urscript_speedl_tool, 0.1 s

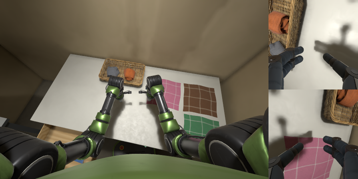R 109 837 415, -5 88 47, -3 -47 88, 44, tips 0 -31 145, 12 30 147, -12 30 147. L -101 837 407, 2 88 47, 3 46 -88, 44, tips 0 31 145, 12 -30 147, -12 -30 147. Base. Head -3 62. Camera 1744, 0 88 47, 100 0 0

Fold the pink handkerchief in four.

speedl(in_tool([0.000, 0.000, 0.000, 0.00, 0.00, 0.00]), a=5) # right
rq_move(166) # right
set_thumb([0.000, 0.000, 0.000]) # right
set_index([0.000, 0.000, 0.000]) # right
set_middle([0.000, 0.000, 0.000]) # right
speedl(in_tool([0.000, 0.000, 0.000, 0.00, 0.00, 0.00]), a=5) # left
rq_move(166) # left
set_thumb([0.000, 0.000, 0.000]) # left
set_index([0.000, 0.000, 0.000]) # left
set_middle([0.000, 0.000, 0.000]) # left
set_base([0.122, -0.195, -0.51])
set_head([0.00, 0.00])
